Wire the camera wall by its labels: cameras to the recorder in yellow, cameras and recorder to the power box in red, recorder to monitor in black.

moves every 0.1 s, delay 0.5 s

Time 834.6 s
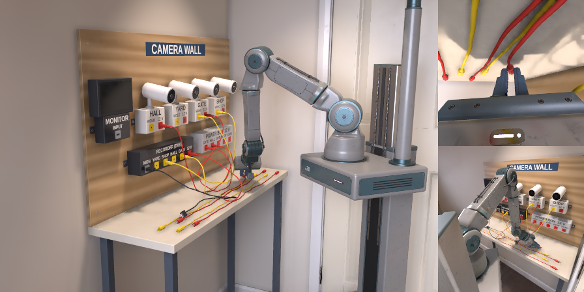C512 R529631756487567573402500482011e544505699

R500484514499481500500
R498483512499481500500
R495482510500481501500
R489482508500480501500
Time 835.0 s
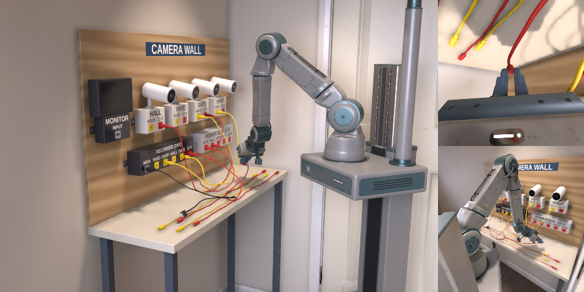C512 R530620760469567568409500458011e556495706

R484483505500480500500
R479485500500481500500
R475486496500482500500
R473487495499485500500
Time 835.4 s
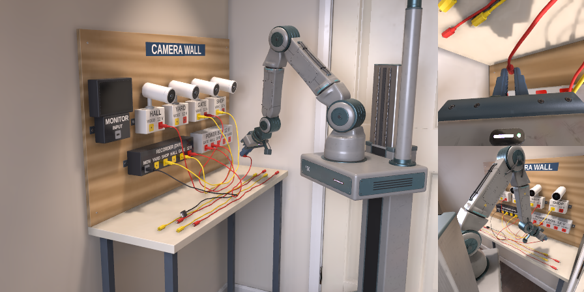C512 R529612766451567556424500435011e569488714

R476489495499489500500
R485493497500494501500
hold
hold
